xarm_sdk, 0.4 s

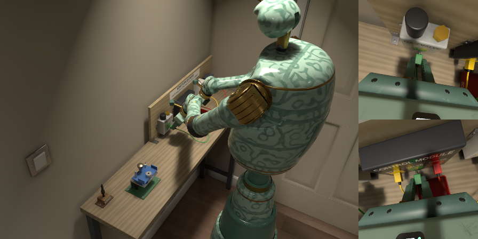R 502 -270 927, 49 1 -87, 4 -100 1, 17. L 495 -67 927, 50 1 -87, 4 -100 1, 17. Base. Camera -257 1100 1982, 43 -69 -59, -84 -54 2
right.set_servo_cartesian([502.0, -269.8, 927.2, 179.2, -29.6, 2.5])
right.set_gripper_position(129)
left.set_servo_cartesian([494.8, -66.5, 926.8, 179.4, -29.9, 2.5])
left.set_gripper_position(128)
base.move(0.0, 0.0, 0.0)

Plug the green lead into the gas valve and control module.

right.set_servo_cartesian([509.9, -269.7, 925.5, 179.3, -29.6, 2.5])
right.set_gripper_position(0)
left.set_servo_cartesian([503.4, -65.6, 925.3, 179.4, -29.7, 2.4])
left.set_gripper_position(0)
base.move(0.1, -0.1, 0.0)
